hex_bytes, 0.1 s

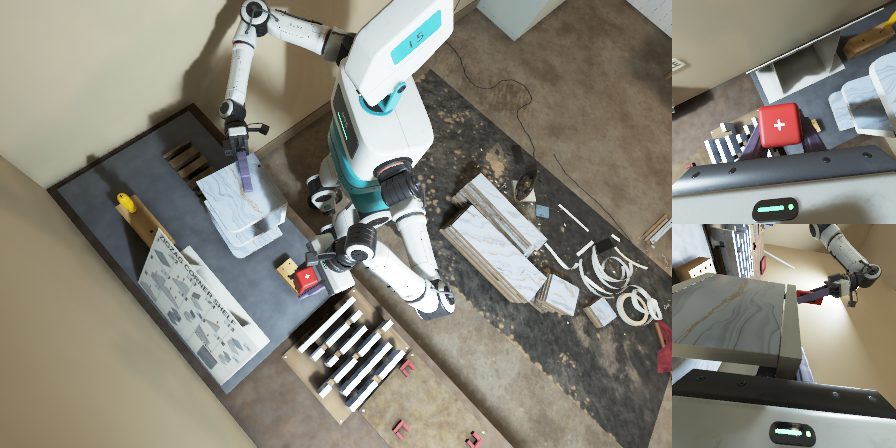R -70 1001 442, 24 -1 -97, -1 -100 0, 17. L 79 945 169, -39 90 -19, -44 0 90, 42. Base. Camera 1317, 17 93 33, 98 -18 0

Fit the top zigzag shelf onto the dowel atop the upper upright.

8017C9801800800800FF6800800800800800800C07800800800
